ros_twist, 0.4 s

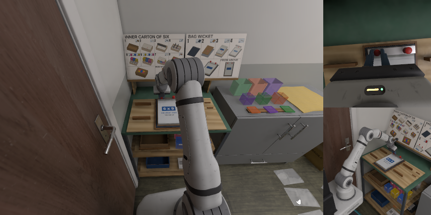R 758 13 65, 44 -6 -90, -13 -99 1, 19. Base. Camera 8 136 628, 74 -12 -66, -16 -99 0

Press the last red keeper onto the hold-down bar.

twist: {linear: {x: -0.001, y: 0.001, z: 0.036}, angular: {x: 0.00, y: 0.01, z: 0.00}}
gripper: {position: 0.036}
cmd_vel: {linear: {x: 0.000, y: 0.000}, angular: {z: 0.000}}
